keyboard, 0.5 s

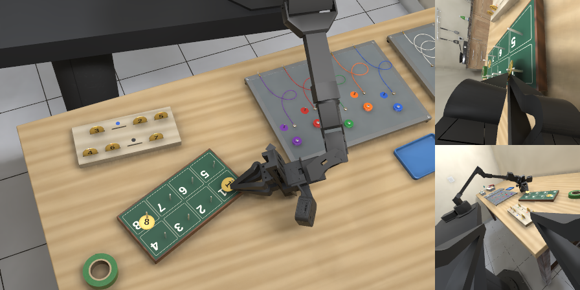R -431 772 673, 98 20 -5, -7 10 -99, 66. L 85 921 485, -90 41 -13, 40 91 9, 1. Camera 960, 4 84 53, 100 -5 0

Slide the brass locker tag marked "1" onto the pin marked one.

L> d1 s1 z25
